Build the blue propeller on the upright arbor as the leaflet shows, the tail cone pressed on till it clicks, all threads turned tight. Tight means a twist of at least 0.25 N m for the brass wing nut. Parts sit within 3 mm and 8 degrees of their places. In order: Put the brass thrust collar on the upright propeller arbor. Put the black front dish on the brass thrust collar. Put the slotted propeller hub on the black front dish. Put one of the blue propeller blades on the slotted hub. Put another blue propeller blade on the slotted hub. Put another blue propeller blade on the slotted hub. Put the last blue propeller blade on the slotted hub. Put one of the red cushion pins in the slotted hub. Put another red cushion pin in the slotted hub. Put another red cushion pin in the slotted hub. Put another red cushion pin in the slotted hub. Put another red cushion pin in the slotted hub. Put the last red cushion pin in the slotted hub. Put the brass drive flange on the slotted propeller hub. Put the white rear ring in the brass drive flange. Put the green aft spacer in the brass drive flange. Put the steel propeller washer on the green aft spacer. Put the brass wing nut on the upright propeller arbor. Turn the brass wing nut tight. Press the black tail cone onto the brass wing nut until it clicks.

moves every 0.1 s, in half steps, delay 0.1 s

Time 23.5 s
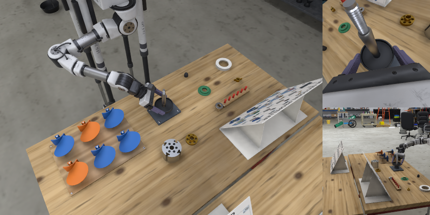C555 R502723410577564494492500400092e375682452

hold
hold
hold
hold
hold
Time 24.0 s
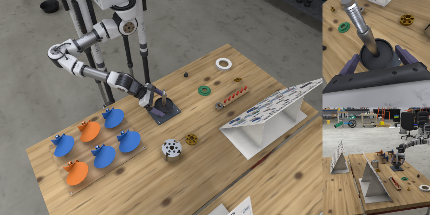C555 R502724410577564493492500400104e375682452

hold
hold
R500486500
R500466500
R504438498501500502500
R511418495502500504500
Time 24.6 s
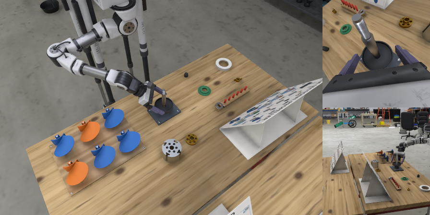C555 R502714409576565494492500400104e375678451

R528412485500500509500
R547420473501500515500
R562440458502498523500
R568458444503500530500
R564476430503500534500
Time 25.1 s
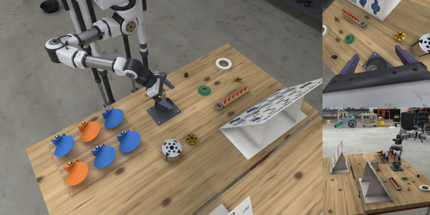C555 R516698399561579495492500400104e391657433

R555490419502500537500
R539506409503500540500
R521518404503502543500
R502530400502500541500
R484536399501500539500
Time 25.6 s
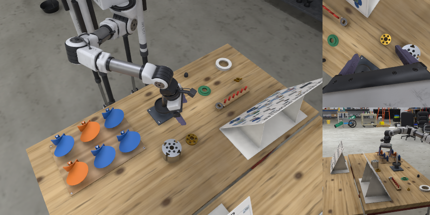C555 R522701374529596498493500400104e422645417

R467542403502500537500
R457546408501502535500
R448554418501502530500
R447554430501500526500
R460548452500500518500
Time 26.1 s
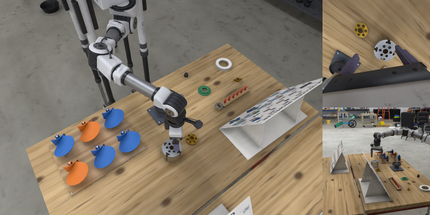C555 R513712354504600500492501400104e441648412

R476536473
R487522491
hold
hold
hold
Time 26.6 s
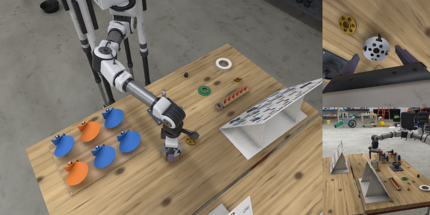C555 R510717351500600500492500400104e442651412

R499500498501500502500
hold
hold
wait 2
R499508503
R497518504
